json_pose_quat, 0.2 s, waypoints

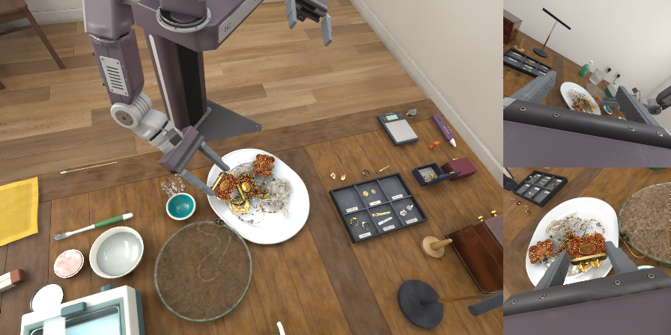R 350 -496 86, 76 7 -65, 3 -100 -8, 67. L 384 -52 271, 47 -88 -7, -80 -45 39, 110. Camera 538 -773 732, -17 47 -86, 88 47 9
{"right": {"position": [0.350, -0.496, 0.086], "rotation": [0.041, -0.907, 0.003, -0.419], "gripper": 0.067}, "left": {"position": [0.384, -0.052, 0.271], "rotation": [0.460, 0.689, -0.247, 0.503], "gripper": 0.110}}

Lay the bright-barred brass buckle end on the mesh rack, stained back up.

{"right": {"position": [0.364, -0.584, 0.088], "rotation": [-0.039, -0.904, 0.129, -0.406], "gripper": 0.053}, "left": {"position": [0.385, -0.052, 0.271]}}
